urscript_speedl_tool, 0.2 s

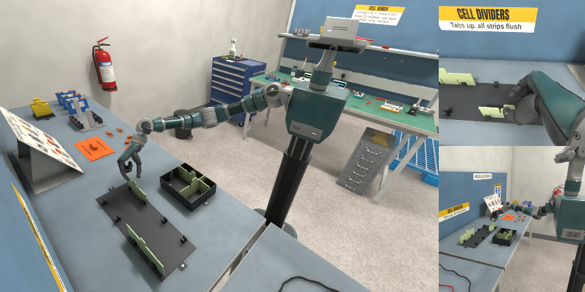R -314 607 626, 32 81 -49, -82 -3 -58, 13, tips 15 27 124, 15 67 126, 6 43 74, -10 40 66, -21 39 59. Base. Camera 720, 5 56 83, 100 -8 0

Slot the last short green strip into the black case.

speedl(in_tool([-0.018, 0.000, 0.040, 0.07, 0.05, 0.00]), a=5)
rq_move(241)
set_thumb([-0.001, 0.028, 0.002])
set_index([0.005, -0.033, 0.004])
set_middle([0.000, 0.000, 0.000])
set_ring([0.000, 0.000, 0.000])
set_little([0.000, 0.000, 0.000])
set_base([0.000, 0.000, 0.00])
